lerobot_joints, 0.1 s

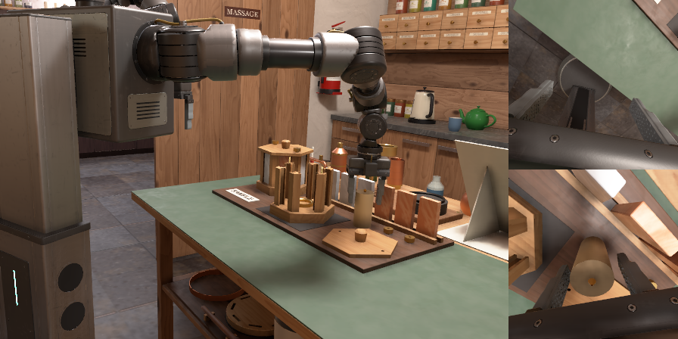R joints 96 53 -124 76 -63 11 86, 533 -521 891, 0 0 -100, 48 -88 0, 68. L joints 125 -5 -104 128 -55 18 -136, 317 -4 1075, 0 0 -100, 0 -100 0, 110. Torso joints 780. Base. Camera -670 -883 1252, 83 50 -23, 52 -85 3
{"right_j1.pos": 96.2, "right_j2.pos": 53.0, "right_j3.pos": -123.9, "right_j4.pos": 75.7, "right_j5.pos": -62.8, "right_j6.pos": 10.7, "right_j7.pos": 85.6, "right_grip.pos": 61, "left_j1.pos": 125.2, "left_j2.pos": -4.8, "left_j3.pos": -104.1, "left_j4.pos": 127.8, "left_j5.pos": -55.1, "left_j6.pos": 17.7, "left_j7.pos": -136.3, "left_grip.pos": 100, "t1.pos": 779.7, "forward.pos": 0.0, "left.pos": 0.0, "turn_left.pos": 0.0}

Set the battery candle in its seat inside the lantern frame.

{"right_j1.pos": 95.6, "right_j2.pos": 52.8, "right_j3.pos": -124.0, "right_j4.pos": 75.4, "right_j5.pos": -62.1, "right_j6.pos": 10.6, "right_j7.pos": 85.7, "right_grip.pos": 25, "left_j1.pos": 125.5, "left_j2.pos": -4.5, "left_j3.pos": -103.8, "left_j4.pos": 127.8, "left_j5.pos": -55.1, "left_j6.pos": 18.2, "left_j7.pos": -136.3, "left_grip.pos": 100, "t1.pos": 776.9, "forward.pos": 0.0, "left.pos": 0.0, "turn_left.pos": 0.0}
